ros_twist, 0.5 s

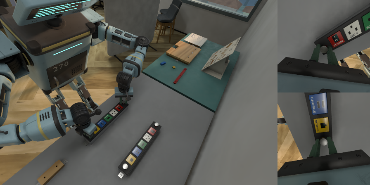R 449 -184 69, 0 1 -100, 99 11 0, 24. L 447 110 69, 0 0 -100, -72 -70 0, 24. Base. Camera 811 -338 805, -34 58 -74, 80 59 10

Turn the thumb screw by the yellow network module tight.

right_twist: {linear: {x: 0.001, y: 0.000, z: 0.000}, angular: {x: 0.00, y: 0.02, z: -2.21}}
right_gripper: {position: 0.000}
left_twist: {linear: {x: 0.001, y: 0.001, z: 0.000}, angular: {x: 0.00, y: 0.00, z: -1.98}}
left_gripper: {position: 0.000}
cmd_vel: {linear: {x: 0.000, y: 0.000}, angular: {z: 0.000}}
